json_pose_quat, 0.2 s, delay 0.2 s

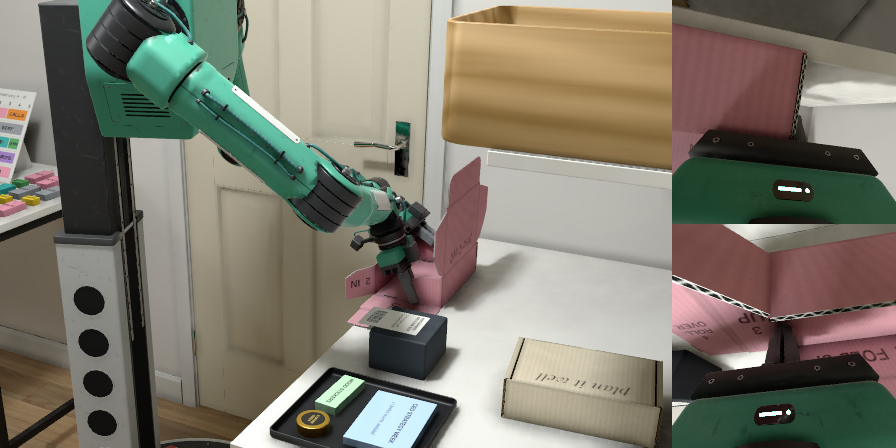R 529 75 18, 39 -12 -91, 30 95 0, 3. L 587 299 51, 81 -30 -50, 34 94 0, 9. Base. Camera 546 -1505 749, -11 93 -34, 99 12 1
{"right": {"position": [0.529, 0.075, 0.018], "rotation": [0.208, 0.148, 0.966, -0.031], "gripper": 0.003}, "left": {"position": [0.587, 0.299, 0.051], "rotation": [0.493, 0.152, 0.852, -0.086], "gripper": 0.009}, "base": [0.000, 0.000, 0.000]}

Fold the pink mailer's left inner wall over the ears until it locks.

{"right": {"position": [0.529, 0.070, 0.001], "rotation": [0.205, 0.143, 0.968, -0.031], "gripper": 0.001}, "left": {"position": [0.592, 0.298, 0.041], "rotation": [0.389, 0.161, 0.905, -0.062], "gripper": 0.006}}
